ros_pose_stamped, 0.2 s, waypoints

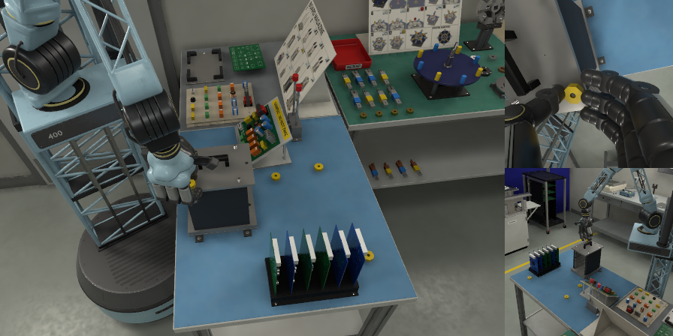R 503 165 227, -12 12 -99, 69 -70 -17, 21, tips 0 -45 177, 30 -2 169, 0 -1 168, -30 -2 169. Base. Camera 1076 29 928, -58 33 -75, 53 85 -4
pose: {position: {x: 0.5033, y: 0.1648, z: 0.2269}, orientation: {x: -0.922, y: -0.378, z: 0.034, w: 0.077}}
gripper: {position: 0.0210}
thumb: {thumb_x: 0.0000, thumb_y: -0.0454, thumb_z: 0.1772}
index: {index_x: 0.0303, index_y: -0.0022, index_z: 0.1688}
middle: {middle_x: 0.0000, middle_y: -0.0011, middle_z: 0.1681}
ring: {ring_x: -0.0303, ring_y: -0.0017, ring_z: 0.1687}
base: {forward: 0.0000, left: 0.0000, turn_left: 0.000}

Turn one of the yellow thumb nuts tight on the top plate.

pose: {position: {x: 0.5018, y: 0.1609, z: 0.2257}, orientation: {x: -0.945, y: -0.317, z: 0.027, w: 0.074}}
gripper: {position: 0.0062}
thumb: {thumb_x: 0.0000, thumb_y: -0.0253, thumb_z: 0.1738}
index: {index_x: 0.0303, index_y: -0.0018, index_z: 0.1693}
middle: {middle_x: 0.0000, middle_y: -0.0138, middle_z: 0.1604}
ring: {ring_x: -0.0303, ring_y: -0.0009, ring_z: 0.1692}
base: {forward: -0.0001, left: 0.0000, turn_left: 0.000}
